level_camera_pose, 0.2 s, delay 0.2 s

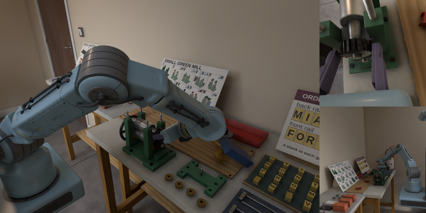R 22 393 630, -62 51 60, 71 1 71, 50. Base. Camera 1369, 0 42 91, 100 1 0
R506598408438551560571501571050 B500500500

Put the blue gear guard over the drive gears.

R511595403442557558568493573050
